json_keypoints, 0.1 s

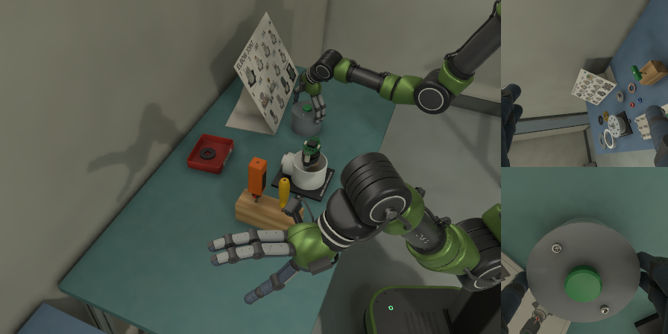R 504 -559 899, 0 0 -100, -62 79 0, 109, tips 0 -65 146, 12 60 147, -12 62 147. L 717 390 1312, 92 25 -32, -31 -8 -95, 126, tips 0 75 145, 12 -74 147, -12 -74 147. Base. Camera 696 751 1888, 1 -72 -70, -100 -1 0
{"right": {"points": [504.2, -559.1, 1018.6, 544.0, -610.0, 898.7, 464.6, -508.5, 898.5], "thumb": [0.0, -65.2, 145.7], "index": [11.5, 59.9, 147.0], "middle": [-11.5, 61.7, 146.9]}, "left": {"points": [607.5, 360.7, 1350.2, 695.1, 384.2, 1242.9, 739.7, 396.2, 1381.5], "thumb": [0.0, 75.2, 145.4], "index": [11.5, -74.1, 146.5], "middle": [-11.5, -74.1, 146.5]}, "base": [0.0, 0.0, 0.000]}

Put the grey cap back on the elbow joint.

{"right": {"points": [504.3, -559.2, 1018.6, 540.3, -605.2, 898.7, 468.6, -513.6, 898.5], "thumb": [0.0, -53.2, 147.7], "index": [11.5, 52.9, 148.0], "middle": [-11.5, 52.7, 147.9]}, "base": [0.1, -0.3, 0.000]}
